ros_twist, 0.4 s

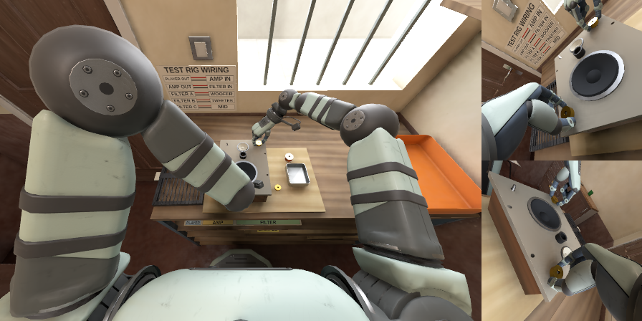R 574 -79 124, 1 1 -100, -34 94 0, 12, tips 12 23 104, 12 59 106, 5 38 53, -9 36 47. L 380 54 126, 0 1 -100, -92 -38 0, 13, tips 12 -22 104, 13 -58 105, 6 -38 53, -8 -36 47. Base. Head 0 55. Camera 128 -1 636, 57 0 -82, 0 -100 0

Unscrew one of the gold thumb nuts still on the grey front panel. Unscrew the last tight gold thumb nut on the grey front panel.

right_twist: {linear: {x: -0.001, y: 0.001, z: 0.001}, angular: {x: 0.01, y: 0.00, z: -1.61}}
right_gripper: {position: 0.014}
right_thumb: {thumb_x: -0.001, thumb_y: -0.004, thumb_z: 0.001}
right_index: {index_x: 0.000, index_y: 0.003, index_z: -0.002}
right_middle: {middle_x: 0.000, middle_y: 0.000, middle_z: 0.000}
right_ring: {ring_x: 0.000, ring_y: 0.000, ring_z: 0.000}
left_twist: {linear: {x: 0.001, y: 0.003, z: -0.003}, angular: {x: 0.01, y: 0.03, z: -1.58}}
left_gripper: {position: 0.014}
left_thumb: {thumb_x: 0.000, thumb_y: 0.004, thumb_z: 0.001}
left_index: {index_x: 0.000, index_y: -0.004, index_z: 0.001}
left_middle: {middle_x: 0.000, middle_y: 0.000, middle_z: 0.000}
left_ring: {ring_x: 0.000, ring_y: 0.000, ring_z: 0.000}
cmd_vel: {linear: {x: 0.000, y: 0.000}, angular: {z: 0.000}}
head: {pan: 0.00, tilt: 0.00}
